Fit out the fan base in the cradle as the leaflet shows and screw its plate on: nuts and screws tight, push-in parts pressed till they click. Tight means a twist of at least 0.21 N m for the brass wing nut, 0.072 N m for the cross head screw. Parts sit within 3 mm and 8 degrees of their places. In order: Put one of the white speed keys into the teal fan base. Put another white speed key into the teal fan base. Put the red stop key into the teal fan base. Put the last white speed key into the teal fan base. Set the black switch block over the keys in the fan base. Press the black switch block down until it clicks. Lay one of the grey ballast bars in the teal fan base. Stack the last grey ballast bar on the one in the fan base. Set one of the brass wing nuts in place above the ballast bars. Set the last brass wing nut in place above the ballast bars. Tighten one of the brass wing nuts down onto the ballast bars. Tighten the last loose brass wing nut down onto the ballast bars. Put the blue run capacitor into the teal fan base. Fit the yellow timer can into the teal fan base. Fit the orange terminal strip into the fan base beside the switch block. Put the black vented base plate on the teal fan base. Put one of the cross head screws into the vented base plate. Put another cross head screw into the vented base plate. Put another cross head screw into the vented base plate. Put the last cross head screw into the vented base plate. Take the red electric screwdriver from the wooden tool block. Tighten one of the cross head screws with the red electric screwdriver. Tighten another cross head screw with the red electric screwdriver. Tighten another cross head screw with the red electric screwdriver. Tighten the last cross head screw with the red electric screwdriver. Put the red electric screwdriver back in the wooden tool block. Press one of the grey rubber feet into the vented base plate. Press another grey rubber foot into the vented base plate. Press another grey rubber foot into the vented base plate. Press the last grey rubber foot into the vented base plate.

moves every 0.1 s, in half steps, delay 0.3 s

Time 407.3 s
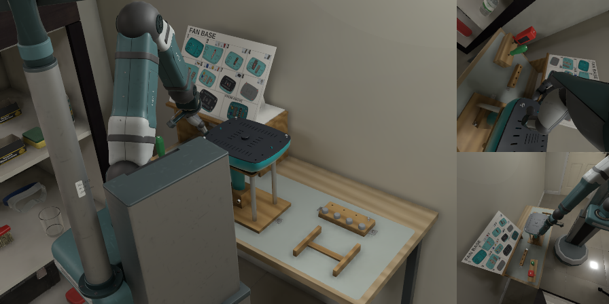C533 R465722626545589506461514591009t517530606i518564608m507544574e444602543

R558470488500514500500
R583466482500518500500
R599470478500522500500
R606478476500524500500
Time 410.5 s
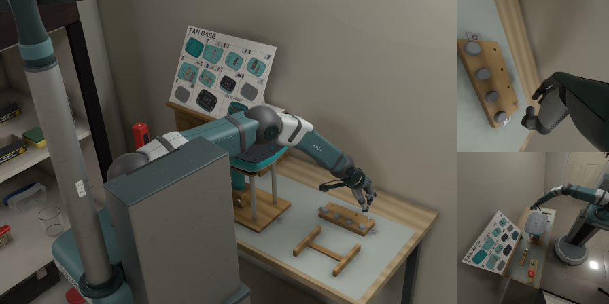C533 R592783591534590473543511590009t517530606i518564608m507544574e508671543

hold
hold
hold
hold
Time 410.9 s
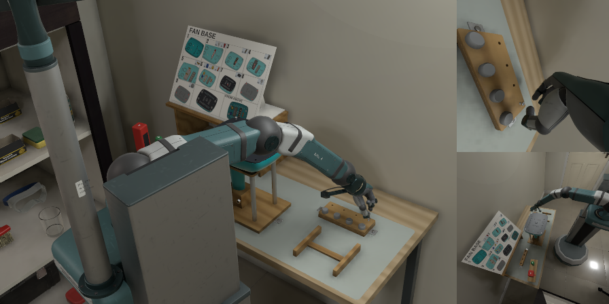C533 R593787591534590473544511589009t517530606i518564608m507544574e508678543

R498510501
R498520501502500499500
R497524499
R497518499
R500512500
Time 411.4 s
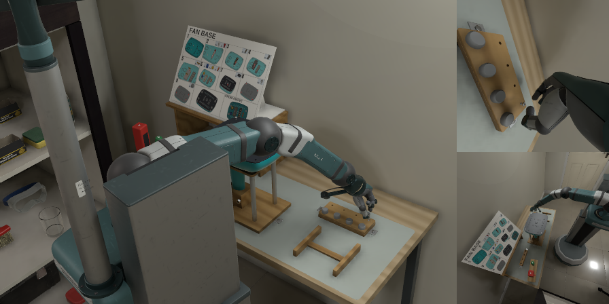C533 R593788591534590473543511589009t517530606i518564608m507544574e508679543

R500510500
hold
hold
hold
